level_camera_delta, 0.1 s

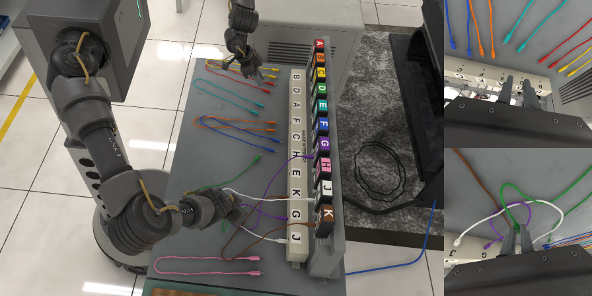R 58 1122 575, 35 87 36, -72 0 69, 11. L 154 1040 1083, 50 87 -6, 11 0 99, 22. Base. Camera 1178, 0 81 59, 100 -1 0

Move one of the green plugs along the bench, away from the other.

R509503543500504500489 L500500500 B500500500
